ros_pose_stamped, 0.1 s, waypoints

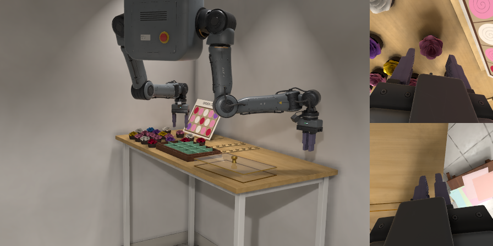R 201 -590 886, 0 0 -100, -28 -96 0, 16. L 533 251 852, 0 0 -100, 30 -95 0, 60. Base. Camera -1684 -1130 1299, 84 51 -16, 52 -85 1
right_pose: {position: {x: 0.2008, y: -0.5902, z: 0.8865}, orientation: {x: 0.990, y: -0.141, z: 0.002, w: 0.000}}
right_gripper: {position: 0.0160}
left_pose: {position: {x: 0.5333, y: 0.2507, z: 0.8525}, orientation: {x: 0.988, y: 0.151, z: 0.000, w: 0.000}}
left_gripper: {position: 0.0599}
base: {forward: 0.0000, left: 0.0000, turn_left: 0.000}

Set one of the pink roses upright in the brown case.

right_pose: {position: {x: 0.2006, y: -0.5903, z: 0.8865}, orientation: {x: 0.990, y: -0.141, z: 0.002, w: 0.000}}
left_pose: {position: {x: 0.5333, y: 0.2507, z: 0.8485}, orientation: {x: 0.988, y: 0.155, z: 0.001, w: 0.000}}
base: {forward: 0.0000, left: -0.0001, turn_left: 0.000}
